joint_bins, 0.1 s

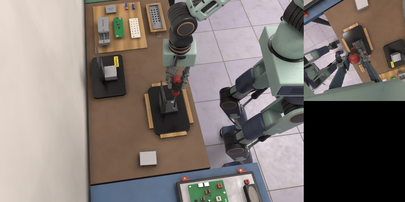R joints -35 20 -17 112 7 49 -75, 439 151 1004, 0 -1 -100, 100 -1 0, 31. Torso joints 387. Base. Camera 497 722 1809, 3 -52 -85, -100 -2 -2

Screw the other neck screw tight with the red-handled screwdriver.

128 127 128 128 128 128 91 0 127 128 128 128
